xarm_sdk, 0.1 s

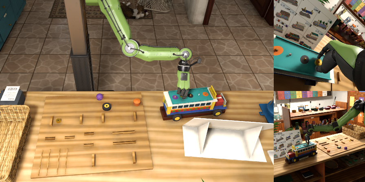R 480 -551 166, 0 5 -100, -14 -99 -5, 15, tips 11 26 124, 19 69 126, 7 45 69, -10 42 62. Base. Camera 105 -1492 1172, 9 69 -72, 100 -8 4
arm.set_servo_cartesian([479.9, -551.4, 165.6, -177.4, 0.5, -8.1])
arm.set_gripper_position(136)
arm.move_thumb(11.4, 26.3, 124.4)
arm.move_index(18.9, 68.6, 125.6)
arm.move_middle(6.5, 44.7, 69.1)
arm.move_ring(-10.0, 41.7, 61.7)
base.move(0.0, 0.0, 0.0)

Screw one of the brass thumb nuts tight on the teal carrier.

arm.set_servo_cartesian([480.0, -551.2, 165.7, -177.4, 0.5, -8.1])
arm.set_gripper_position(47)
arm.move_thumb(-0.7, 33.9, 124.4)
arm.move_index(31.7, 61.0, 125.7)
arm.move_middle(6.5, 44.7, 68.4)
arm.move_ring(-10.0, 41.7, 61.8)
base.move(0.1, 0.0, 0.0)
